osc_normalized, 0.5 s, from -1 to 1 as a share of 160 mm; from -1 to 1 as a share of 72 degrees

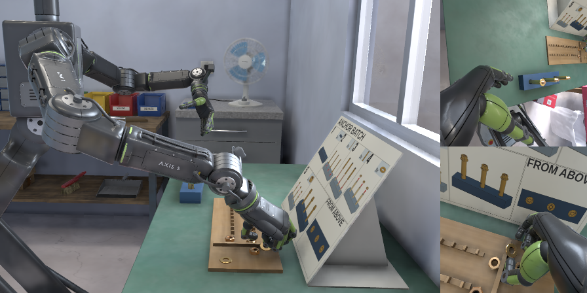R 501 -489 24, 5 42 -90, 94 -32 -10, 23, tips 16 21 107, 17 73 108, 6 44 74, -10 40 66, -22 39 60. L 467 182 189, -65 -67 -36, -68 31 66, 96, tips 15 12 123, 21 -106 124, 4 -106 125, -13 -107 122, -28 -104 102. Base. Camera 186 -1312 441, 24 94 -23, 97 -24 2

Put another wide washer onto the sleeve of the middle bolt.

[-0.006, -0.001, -0.081, 0.000, 0.000, 0.000, 0.53, 0.000, 0.000, 0.000, 0.000, 0.000, 0.000, 0.000, 0.000, 0.000, 0.000, 0.000, 0.000, 0.000, 0.000, 0.000, 0.000, 0.000, 0.000, 0.000, 0.000, 0.000, -1.00, 0.000, 0.000, 0.000, 0.000, 0.000, 0.000, 0.000, 0.000, 0.000, 0.000, 0.000, 0.000, 0.000, 0.000, 0.000, 0.000, 0.000, 0.000]
